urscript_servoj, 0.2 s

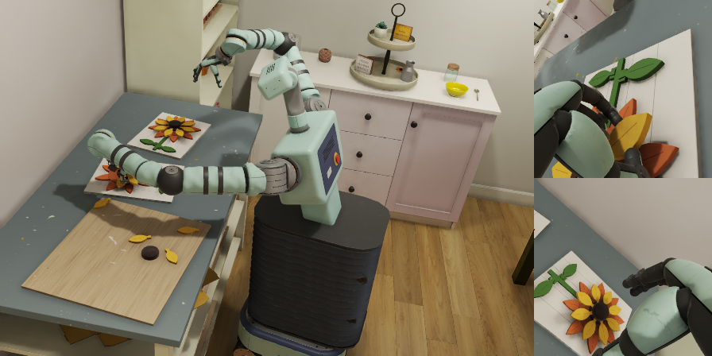R joints 147 68 -82 107 -118 108 -144, 516 -112 299, 0 0 -100, 100 0 0, 81, tips 13 -10 103, 18 89 104, 3 90 105. L joints 94 55 -59 52 -108 130 32, 622 250 40, 1 -1 -100, 56 83 0, 16, tips 14 -19 90, 14 -59 92, 5 -37 54. Torso joints 101. Base. Camera -250 1630 1173, 23 -80 -56, -94 -34 10
servoj([2.5586, 1.1937, -1.4394, 1.8623, -2.0558, 1.8828, -2.5173]) # right
rq_move(0) # right
set_thumb([0.013, -0.010, 0.103]) # right
set_index([0.018, 0.089, 0.104]) # right
set_middle([0.003, 0.090, 0.105]) # right
servoj([1.6485, 0.9524, -1.0365, 0.9012, -1.8774, 2.2688, 0.5559]) # left
rq_move(203) # left
set_thumb([0.014, -0.019, 0.090]) # left
set_index([0.014, -0.059, 0.092]) # left
set_middle([0.005, -0.037, 0.054]) # left
set_torso([0.101])
set_base([0.000, 0.000, 0.0000])

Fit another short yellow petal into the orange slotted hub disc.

servoj([1.6415, 0.9067, -1.0044, 0.8675, -1.8704, 2.2219, 0.6519]) # left
rq_move(250) # left
set_thumb([0.014, -0.022, 0.089]) # left
set_index([0.015, -0.054, 0.090]) # left
set_base([0.000, 0.000, 0.0004])
